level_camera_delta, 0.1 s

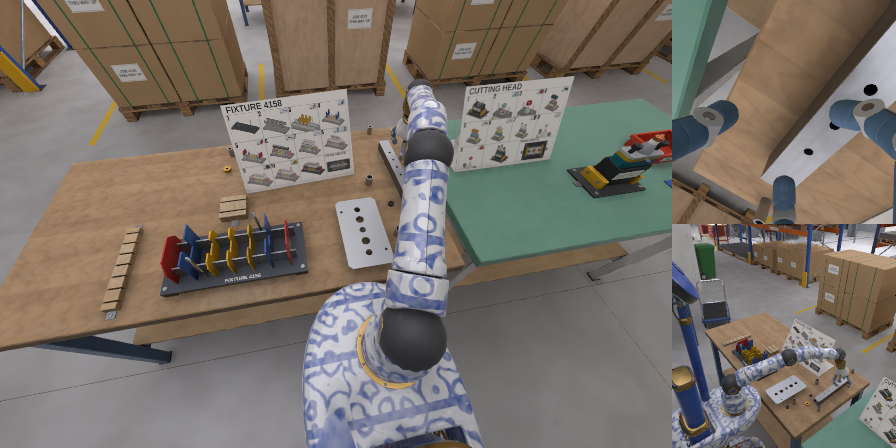R 260 627 765, 9 97 24, -97 14 -20, 70, tips 0 -43 146, 37 22 147, -37 21 147. Base. Camera 714, 0 83 55, 100 0 0

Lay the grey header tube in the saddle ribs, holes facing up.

R487491477489501498501t500501500i500500500m501500500 B500500500
